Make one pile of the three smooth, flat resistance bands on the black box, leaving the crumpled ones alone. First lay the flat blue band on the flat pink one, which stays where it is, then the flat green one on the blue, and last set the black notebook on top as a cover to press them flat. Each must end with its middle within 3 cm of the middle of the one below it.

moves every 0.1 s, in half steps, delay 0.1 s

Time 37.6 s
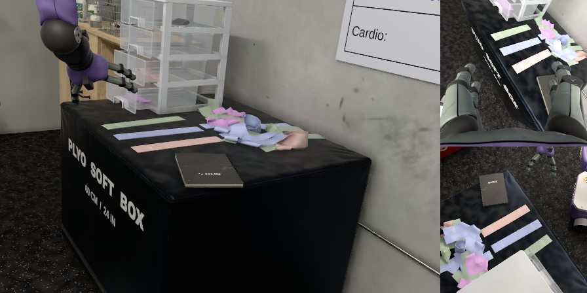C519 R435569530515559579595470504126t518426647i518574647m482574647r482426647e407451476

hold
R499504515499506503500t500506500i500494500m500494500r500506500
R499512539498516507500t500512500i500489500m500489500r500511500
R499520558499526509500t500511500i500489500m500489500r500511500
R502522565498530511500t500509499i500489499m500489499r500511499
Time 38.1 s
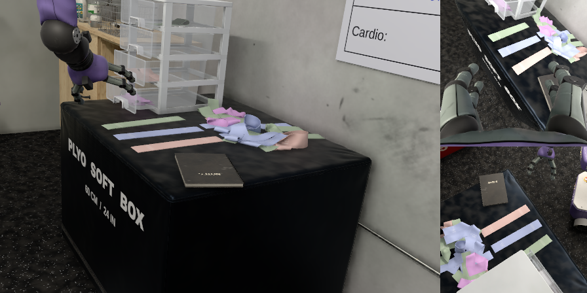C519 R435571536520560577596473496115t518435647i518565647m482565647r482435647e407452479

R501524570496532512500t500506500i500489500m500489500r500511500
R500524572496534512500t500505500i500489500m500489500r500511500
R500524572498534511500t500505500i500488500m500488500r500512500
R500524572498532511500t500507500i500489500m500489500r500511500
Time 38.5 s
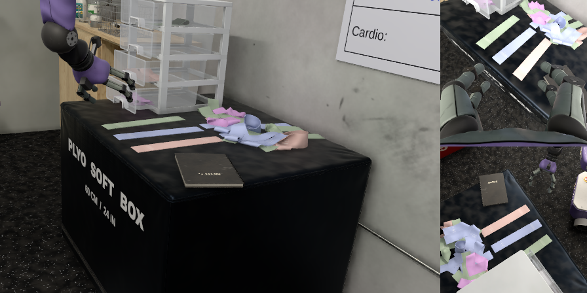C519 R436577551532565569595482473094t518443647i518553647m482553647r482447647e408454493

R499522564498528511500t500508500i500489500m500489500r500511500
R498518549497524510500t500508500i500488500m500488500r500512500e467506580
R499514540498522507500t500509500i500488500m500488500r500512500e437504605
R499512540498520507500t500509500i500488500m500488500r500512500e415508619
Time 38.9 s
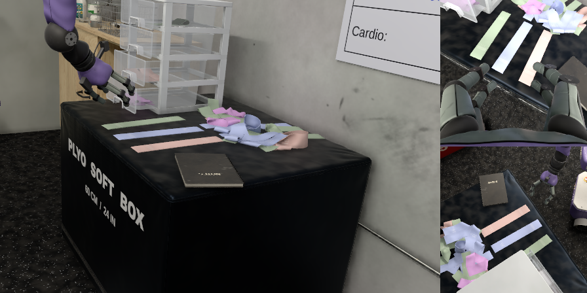C519 R436582564540569561588489454071t518452647i518539647m482539647r482461647e403457510

R502512542498520507500t500509500i500488500m500488500r500512500e400516620
R501512540496522508500t500510500i500488500m500488500r500512500e396524609
R501512540496524508500t500512500i500494500m500494500r500506500e399528593
R502514542497528510500t500512500i500495500m500495500r500505500e401536581
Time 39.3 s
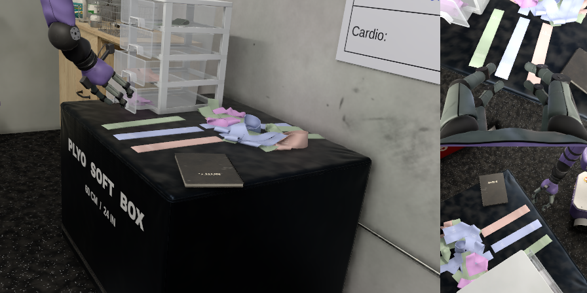C519 R436585573544572553581494441045t518464647i518525647m482525647r482475647e383460534

R504518547497532510500t500512500e413540567
R504522554497528510500t500505498i500489497m500489497r500511497e436542552
R506530553498524507500t500500499i500499500m500499500r500501500e458546544
R510542545498518505500t500502500e475554543
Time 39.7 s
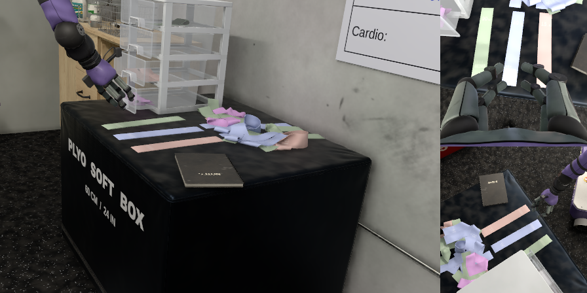C519 R436590583548577542567499425027t518476646i518519646m482519646r482481646e366469549

R511546537498514505500e486556539
R512540521499510504500e491548529
R510530509501508502500e494536519
R503516503e493520511
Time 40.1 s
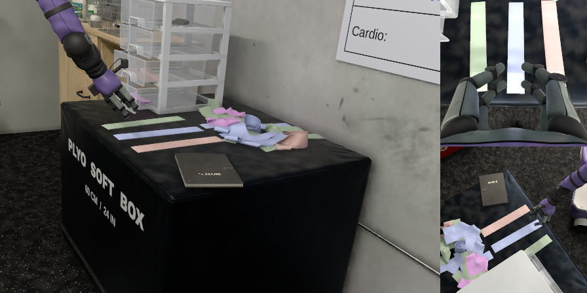C519 R439599590549579536559500419028t518478646i518522647m482522647r482478647e362480556

Re494510506
R500500500500500500500
hold
hold
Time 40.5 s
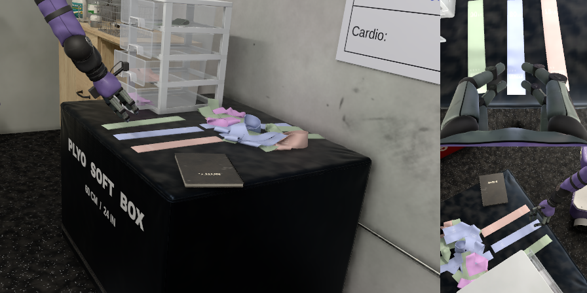C519 R439601590550579535558500418028t518478646i518522647m482522647r482478647e361483558

hold
R504518499e491522512
R508538497500502500500e486544522
R506542498e489552523
R503536497e486550520
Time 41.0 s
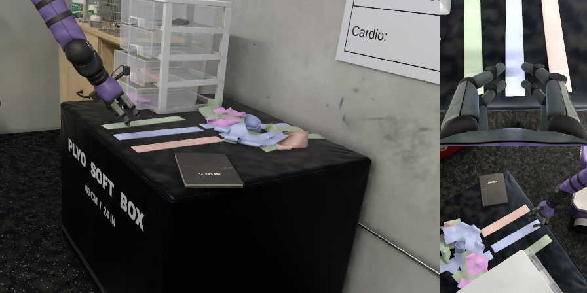C519 R440605590550579535557500418028t518478646i518522647m482522647r482478647e360488560

R504530499e486542515
R500524500e491534512
R498518501e493528509
R500518500e490526508
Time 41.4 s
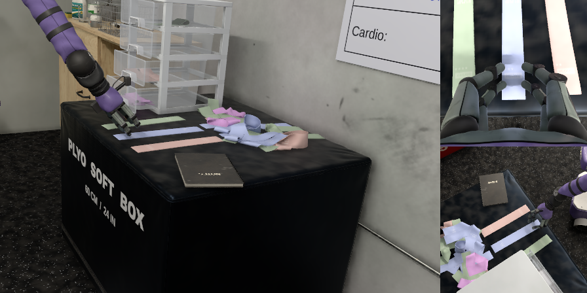C519 R441611589550579535557500418028t518478646i518522647m482522647r482478647e358497564

R500512500
hold
hold
R502506499t500505500i500495500m500496500r500505500
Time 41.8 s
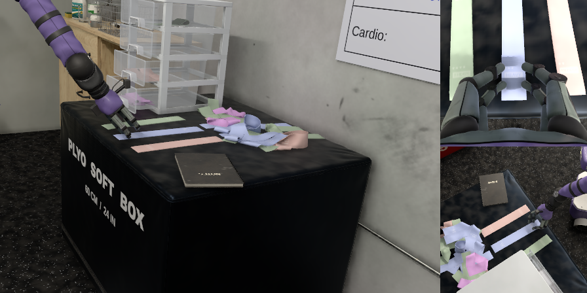C519 R441613590550579535557500418028t518478646i518522647m482522646r482479646e356500565

R502504499e491508503
Ri500495500e487512505
Rt500505500i500494500m500495500r500505500
R499504498i500495500r500505500e489512504
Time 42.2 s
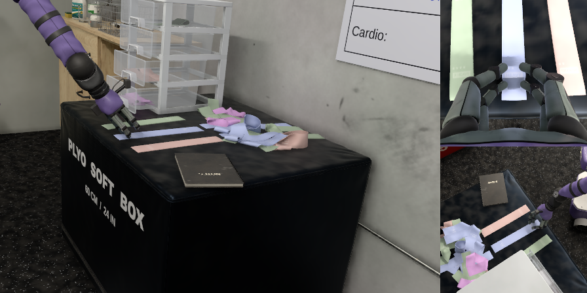C519 R441613590550579535557500418018t518483646i518517647m482520646r482481647e355501565

Rt500505500i500494500m500495500r500505500e487514505
Rt500505500i500494500m500495500r500506500
Rt500505500i500494500m500495500r500506500e491512503
Rt500505500i500494499m500494499r500507499
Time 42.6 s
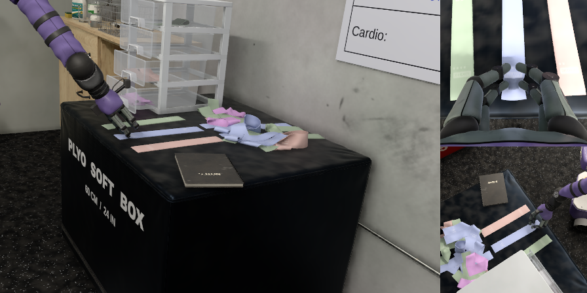C519 R441613590550579535557501418005t518489646i518510647m482516647r482483647e353502565

Rt500505500i500494499m500494499r500507499
R501504497t500505500i500495500m500494500r500507499
Rt500505500i500495500m500495500r500507499
Rt500506499i500494499m500495500r500507499
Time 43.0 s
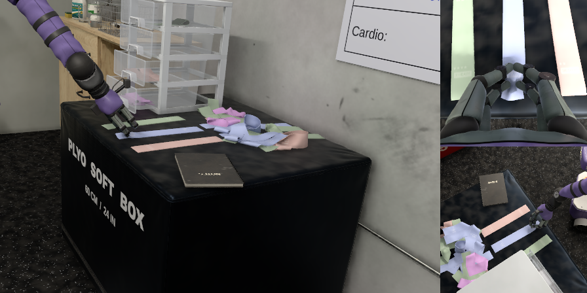C519 R441613590550579535557501418000t518493647i518507648m482510647r482487647e352503566

Rt500506499m500494500r500507499
R501504497t500506499m500494499r500507499
Ri500493498m500493499r500507499
Rt500504498i500495498m500497499r500503499
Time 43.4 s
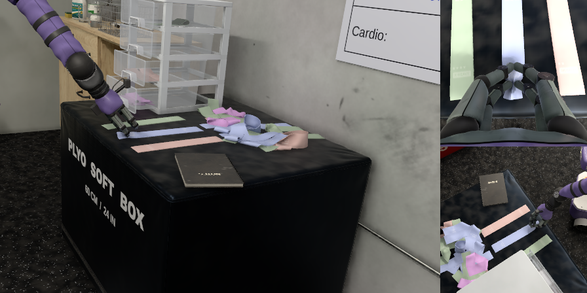C519 R441613590550579535557500418000t518495648i518507649m482508648r482490648e353503566

Rt500511495i500484493m500486494r500514494
Rt500523487i500468481m500470483r500530483
R500502500t500533477i500455464m500458467r500543468
R500498500t500536473i500451457m500454461r500547462
R500496500r500547462
R500490500
R500484500m500455462
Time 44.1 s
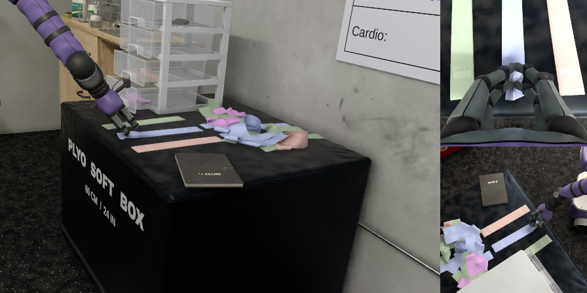C519 R441613590550579535557500418000t518498647i518507648m482506647r482491647e353502566

R506476504
R519464512
R535448522501502497500
R544434529503502497500
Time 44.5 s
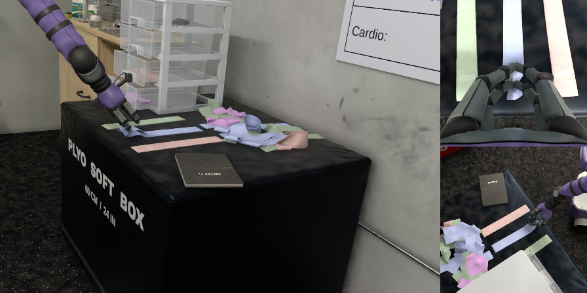C519 R443607591550579535557500418000t518498647i518507648m482506647r482491647e354497564

R550424533503500497500
R552422533503500497500
R552422535502500495500
R553424536
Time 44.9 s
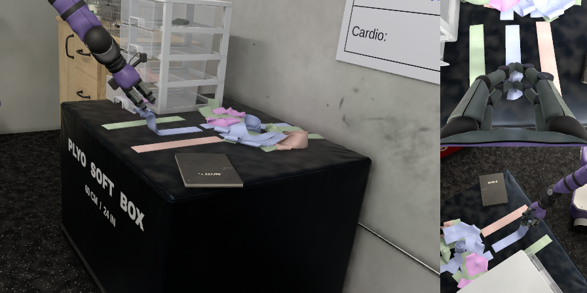C519 R453592598553577536556500417000t518498647i518507648m482506647r482491647e364484558

R556424538501500497500
R559426536503500497500
R558426539504498494500
R561424540
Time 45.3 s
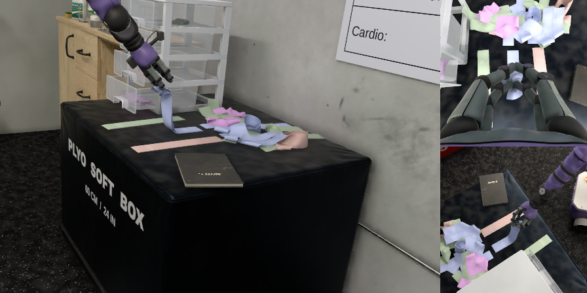C519 R465575607555575537556500417000t518498647i518507648m482506647r482491647e384472544

R560428543502500499500e581510442
R565428539502500499500e563524463
R557434535e552532473
R554434526e540532482
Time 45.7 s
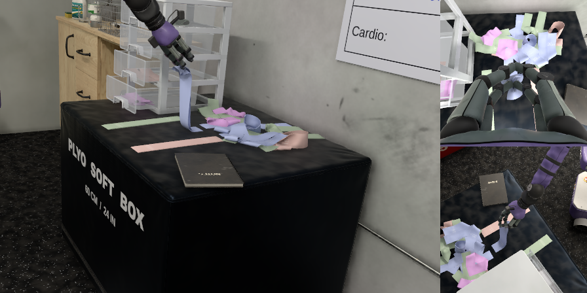C519 R480559615557573538556499417000t518498647i518507648m482506647r482491647e403473531

R551440512e531526485
R545450495e523514486
R538462482e517506481
R534480477502498499500e516504479
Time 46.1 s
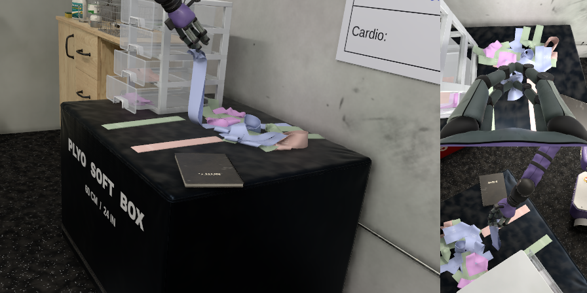C519 R490546619556573538556499417000t518498647i518507648m482506647r482491647e410479528

R536496470
R537500466
R535500467500498500500
R534500469
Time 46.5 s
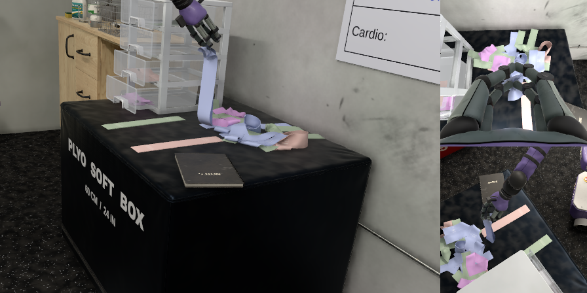C519 R499543612556573539557500418000t518498647i518507648m482506647r482491647e414480523

R529500473
R524498479
R521498482500498500500
R516500484
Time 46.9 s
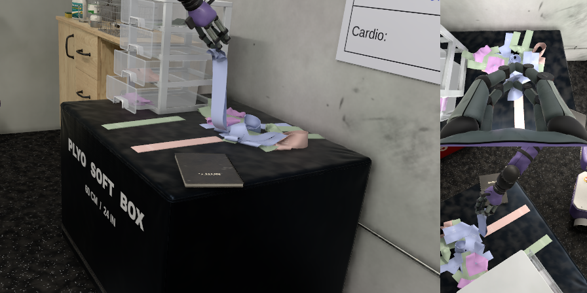C519 R506543606556573539558500418000t518498647i518507648m482506647r482491647e418482519

R512500487
R506500494
R503500497
hold
